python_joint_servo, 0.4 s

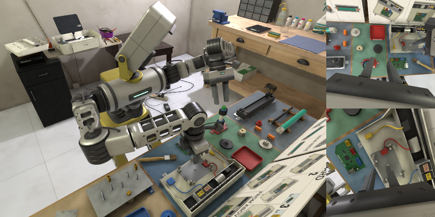R joints 102 15 -85 86 -78 92 -3, 445 6 912, 3 10 -99, 97 -25 0, 31. L joints 123 62 -79 123 -76 96 50, 377 211 1038, 45 -12 -88, -26 -97 0, 36. Torso joints 256. Base. Camera 741 -373 1503, -61 49 -62, 61 79 1
right.servo_j([1.781, 0.265, -1.488, 1.506, -1.369, 1.614, -0.057])
right.gripper.move(0.031)
left.servo_j([2.147, 1.083, -1.382, 2.145, -1.320, 1.671, 0.866])
left.gripper.move(0.036)
torso.move(0.256)
base.move(0.000, 0.000, 0.000)

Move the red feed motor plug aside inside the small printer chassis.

right.servo_j([1.770, 0.125, -1.509, 1.268, -1.389, 1.642, -0.243])
